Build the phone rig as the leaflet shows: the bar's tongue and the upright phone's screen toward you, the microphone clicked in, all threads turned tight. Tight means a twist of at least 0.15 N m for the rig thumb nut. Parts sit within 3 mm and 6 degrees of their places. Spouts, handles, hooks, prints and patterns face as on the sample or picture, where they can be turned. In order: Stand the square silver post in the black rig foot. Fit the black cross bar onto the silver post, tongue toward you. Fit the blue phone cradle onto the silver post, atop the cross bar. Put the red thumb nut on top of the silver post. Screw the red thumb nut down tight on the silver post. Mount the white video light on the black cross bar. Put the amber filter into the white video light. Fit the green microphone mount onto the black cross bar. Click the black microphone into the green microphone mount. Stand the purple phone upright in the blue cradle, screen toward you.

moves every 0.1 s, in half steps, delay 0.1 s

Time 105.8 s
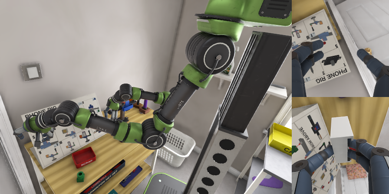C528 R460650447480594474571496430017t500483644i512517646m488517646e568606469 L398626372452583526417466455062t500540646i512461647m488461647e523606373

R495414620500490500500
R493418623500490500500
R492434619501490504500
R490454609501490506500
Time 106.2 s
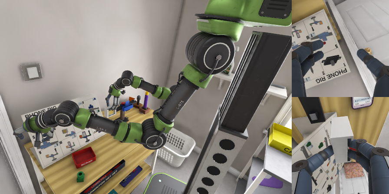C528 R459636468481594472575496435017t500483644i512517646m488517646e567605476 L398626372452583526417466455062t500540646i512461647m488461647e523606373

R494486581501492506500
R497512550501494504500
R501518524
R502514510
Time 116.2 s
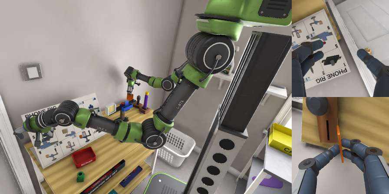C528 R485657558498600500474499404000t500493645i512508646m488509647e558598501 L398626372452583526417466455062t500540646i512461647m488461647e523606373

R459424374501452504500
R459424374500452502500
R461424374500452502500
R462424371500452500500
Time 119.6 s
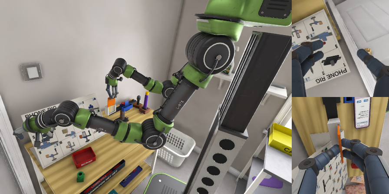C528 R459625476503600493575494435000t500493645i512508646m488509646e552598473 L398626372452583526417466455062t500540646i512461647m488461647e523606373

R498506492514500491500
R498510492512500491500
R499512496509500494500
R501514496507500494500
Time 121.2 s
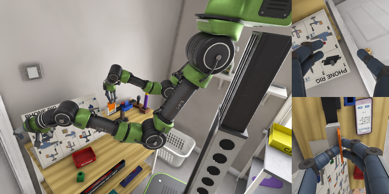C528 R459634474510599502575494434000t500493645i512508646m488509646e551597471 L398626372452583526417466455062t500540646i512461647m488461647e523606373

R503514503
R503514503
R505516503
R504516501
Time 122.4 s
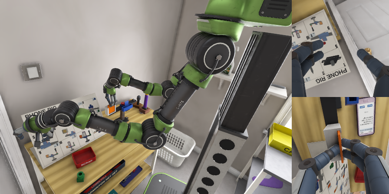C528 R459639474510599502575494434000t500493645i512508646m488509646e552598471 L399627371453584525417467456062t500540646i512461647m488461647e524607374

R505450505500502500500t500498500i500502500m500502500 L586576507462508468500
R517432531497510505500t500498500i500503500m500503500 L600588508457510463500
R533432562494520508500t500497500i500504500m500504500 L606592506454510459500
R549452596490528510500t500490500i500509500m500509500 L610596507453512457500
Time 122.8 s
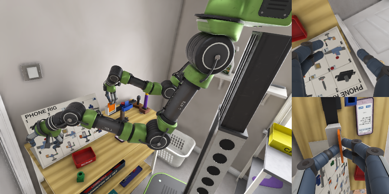C528 R460632476509600502573495432004t500490645i512511647m488512646e552598473 L412639372468594510410473465062t500540646i512461647m488461647e531609376

R560474618488536511500t500482500i500516500m500516500 L611598509453512457500
R567496630488538511500t500476500i500522500m500523500 L610600507453512457500
R570508634488540511500t500479500i500521500m500520500 L609600508454512459500
R570516634488540511500 L598596506457512463500
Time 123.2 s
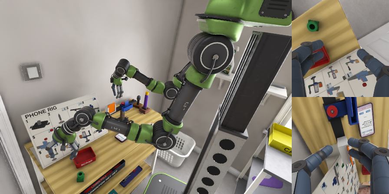C528 R467628491503600495562494422036t500473646i512526647m488526647e557601478 L427653372487599490404485475062t500540646i512461647m488461647e537610378

R572520633489540513500 L583592506464510467500
R572524633489542513500 L558580503474506477500
R571526631489540513500t500499500 L535566502485504487500
R571526631491540514500m500501500 L516544500
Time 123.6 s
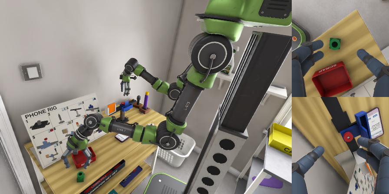C528 R479631514494599488542492410062t500460645i512539647m488539646e569606486 L441669372504595468402498482062t500540646i512461647m488461647e542611379

R571526631491540514500
R573528631491538514500
R573530629491538514500
R575530629493538516500
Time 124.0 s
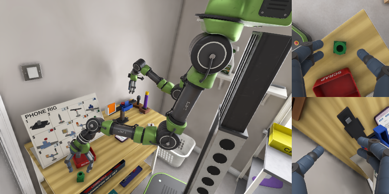C528 R490636534483597485523489403062t500460645i512539647m488539646e577608490 L442673373505594466401499483062t500540646i512461647m488461647e542611379

R578532626495536515500
R582534623498536517500
R585536620498532517500
R589540613500530518500
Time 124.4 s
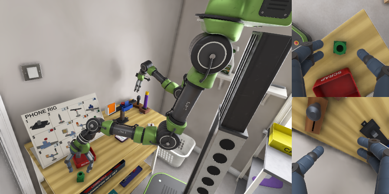C528 R499640551474595486508487401062t500460645i512539647m488539646e582609492 L442673373505594466401499483062t500540646i512461647m488461647e542611379

R592542608504528518500
R599544602508524519500
R606546595511522520500
R611550589515518519500
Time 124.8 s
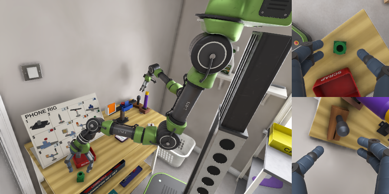C528 R513646568463592491494488401062t500460645i512539647m488539646e588610492 L442673373505594466401499483062t500540646i512461647m488461647e541611379

R613552581517518519500
R607550574519516518500
R599546565518514516500
R584538553515512513500
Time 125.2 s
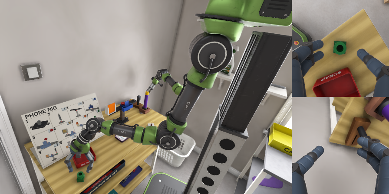C528 R530654582453588502485494401062t500460645i512539647m488539646e595611488 L442673373505594466401499483062t500540646i512461647m488461647e541611379

R565528541512510509500
R543518525510506506500
hold
R511504504
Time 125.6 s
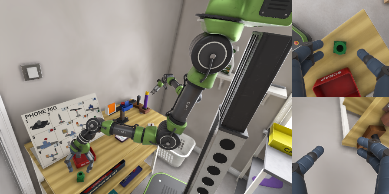C528 R541660590448585511480500402062t500460645i512539647m488539646e598612485 L442673373505594466401499483062t500540646i512461647m488461647e541611379

hold
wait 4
R500498498 L502500498
R499498496 L501500496
hold
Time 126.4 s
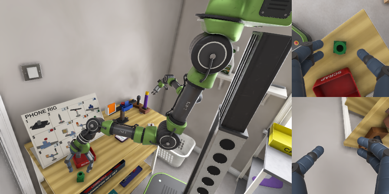C528 R542660590448584512480501402062t500460645i512539647m488539646e598612485 L442673373505594466401499483062t500540646i512461647m488461647e541611379

hold
hold
hold
L502532500t500492500i500508500m500508500
L502562500t500488500i500512500m500512500
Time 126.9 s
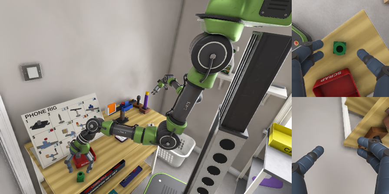C528 R542660590448584512480501402062t500460645i512539647m488539646e598612485 L442673372505594466401499483062t500540646i512461647m488461647e541611379

L502580500500500498500t500488500i500512500m500512500
L502576500t500488500i500512500m500512500
L502554500t500487500i500512500m500512500
L502532500t500491500
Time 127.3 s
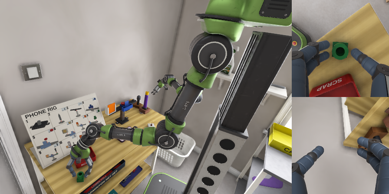C528 R542660590448584512480501402062t500460645i512539647m488539646e598612485 L442684372506594466401500483032t500525646i512476647m488476647e538610380

Lt500491497i500507498m500507498
Lt500478489i500517493m500516493
L503508497t500467481i500526488m500525488
Lm500526489
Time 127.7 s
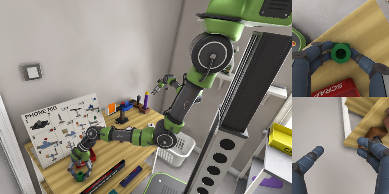C528 R542660590448584512480501402062t500460645i512539647m488539646e598612485 L442687372506594466401500483026t500522645i512478647m488478647e538610380

Lt500469484i500526489
Lt500470485
hold
L503502497
L503494497
L503484497
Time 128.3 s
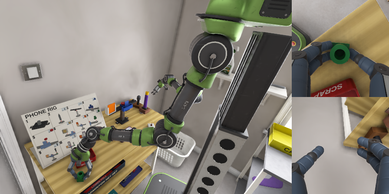C528 R542660590448584512480501402062t500460645i512539647m488539646e598612485 L442687372506594466401500483025t500520644i512478646m488478646e538610380

L503468497
L502454498
L502460500
hold
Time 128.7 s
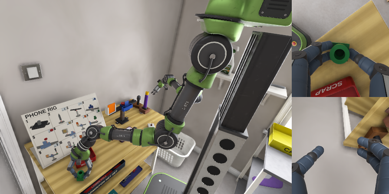C528 R542660589448584512480501402062t500460645i512539647m488539646e598612485 L442682372506594466401500483025t500520644i512478646m488478646e540611379

hold
hold
hold
L509488521500502500500
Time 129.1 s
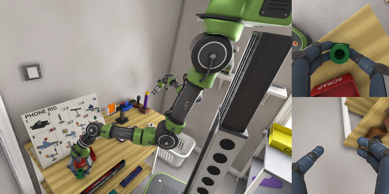C528 R542660590448584512480501402062t500460645i512539647m488539646e598612485 L442680372506594466401500483025t500520644i512478646m488478646e540611379

L516478543498506498500
L528464576498512498500
L535452599495516497500
L542444613495518497500
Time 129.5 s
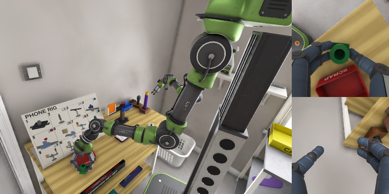C528 R542660589448584512480501402062t500460645i512539647m488539646e598612485 L445677379505593465401501487025t500520644i512478646m488478646e542611380

L544442621497518497500
L547442625497520497500
L547440625497520497500
L548440627497520497500
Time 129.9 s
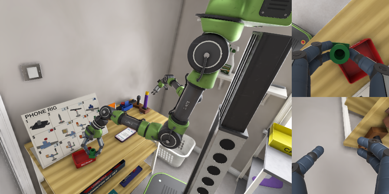C528 R542660590448584512480501402062t500460645i512539647m488539646e598612485 L452667400502592462400502498025t500520644i512478646m488478646e545611382

L547440625497520497500
L546440627497520497500
L547442625497520497500t500471486i500527488m500527489
L547442625500520498500
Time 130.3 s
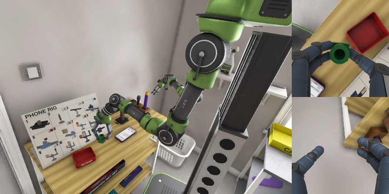C528 R542660590448584512480501402062t500460645i512539647m488539646e598612485 L460658420499592460400503509025t500520644i512478646m488478646e544611386

L547442625500520498500
L547442625500520498500
L548442627500520498500
L548442627500520498500
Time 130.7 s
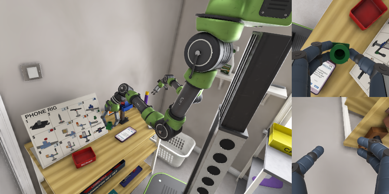C528 R542660590448584512480501402062t500460645i512539647m488539646e598612485 L467649439495591459402504520025t500520644i512478646m488478646e542610393

L548444627500520498500
L548444627500520498500
L548446627500520498500
L546448627500522498500
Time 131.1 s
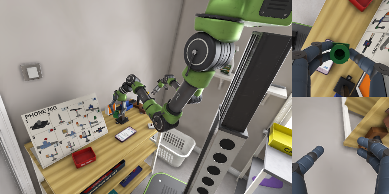C528 R542660590448584512480501402062t500460645i512539647m488539646e598612485 L474641459491591459405505530025t500520644i512478646m488478646e539607404

L546452627502522498500
L546454629502522498500
L546458631504522499500
L547466633506522499500
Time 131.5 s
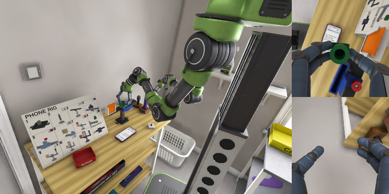C528 R542660590448584512480501402062t500460645i512539647m488539646e598612485 L481634479488591460409506541025t500520644i512478646m488478646e538601417

L545474633508522498500
L545486633509522496500
L543496634511522495500
L543510634511522495500
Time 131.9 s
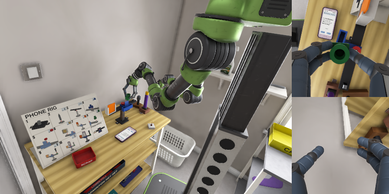C528 R542660590448584512480501402062t500460645i512539647m488539646e598612485 L487631498485592465414505550025t500520644i512478646m488478646e538596426

L540524630513522495500
L537538615511520495500
L529548592511516495500
L522552561507512496500
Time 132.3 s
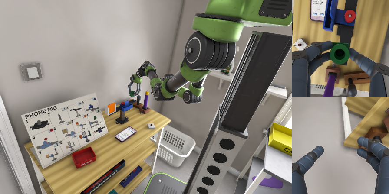C528 R542660590448584512480501402062t500460645i512539647m488539646e598612485 L494636519484594472421504561025t500520644i512478646m488478646e539585440

L511550532
L507536513504504499500
hold
hold
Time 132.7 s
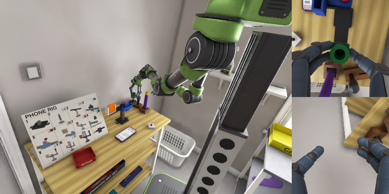C528 R542660590448584512480501402062t500460645i512539647m488539646e598612484 L495643524484595474423504563025t500520644i512478646m488478646e539583443

L502502498
hold
hold
hold
L502502498
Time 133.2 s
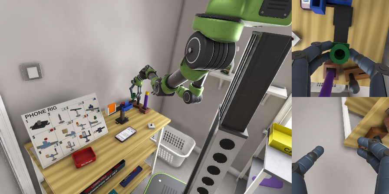C528 R542660590448584512480501402062t500460645i512539647m488539646e598612485 L495643524484595475423504563025t500520644i512478646m488478646e539583443

L502506498t500472487i500528488m500527488
L502512498
L502512498502500502500
L502514498
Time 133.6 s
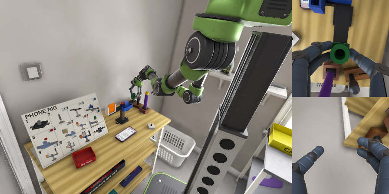C528 R542660590448584512480501402062t500460645i512539647m488539646e598612485 L495645524484595475423503563025t500521644i512478646m488478646e539582443

L504514499498500502500
L504514501497500503500
L505512505495500505500
L507512505493500506500
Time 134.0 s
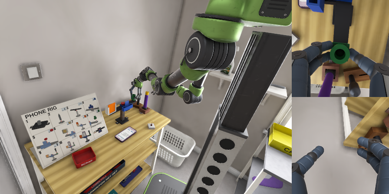C528 R542660590448584512480501402062t500460645i512539647m488539646e598612485 L495647525483595474423503563025t500521644i512478646m488478646e539582444

L508512506493500506500
L506514507493498506500
L506514507493498506500
L505514505493500506500
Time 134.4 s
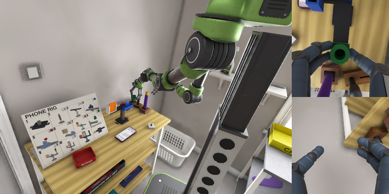C528 R542660590448584512480501402062t500460645i512539647m488539646e598612485 L496650526479593470422503563025t500521644i512478646m488478646e540575450

L507512503493500506500
L508516498
L507516494
L505514493
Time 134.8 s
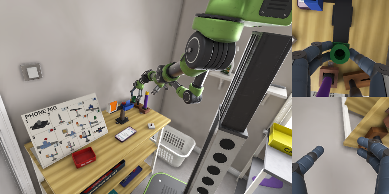C528 R542660590448584512480501402062t500460645i512539647m488539646e598612485 L497652527477592467422503563025t500521644i512478646m488478646e539567455

hold
L503502493
hold
hold
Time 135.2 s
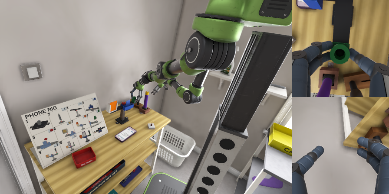C528 R542660590448584512480501402062t500460645i512539647m488539646e598612485 L497653526477592467422503563025t500521644i512478646m488478646e539563458

L499496496503500497500
L498492492507502494500
L495486487508502492500
L496484482510502491500
L496484484
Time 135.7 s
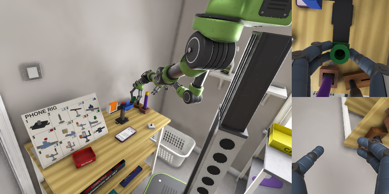C528 R542660590448584512480501402062t500460645i512539647m488539646e598612485 L497653526479593469422503563025t500521644i512478646m488478646e539572452

L499490488
hold
hold
hold
